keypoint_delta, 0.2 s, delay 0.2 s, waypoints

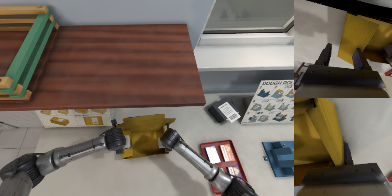R 108 827 122, 0 100 0, 99 0 12, 9. L -126 732 101, 0 100 0, 99 0 15, 60. Base. Head 0 63. Camera 846, 0 89 45, 100 0 0

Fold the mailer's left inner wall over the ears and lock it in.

R497506498505500500496500499 L514512502505500503497501497 B500500500 E497500
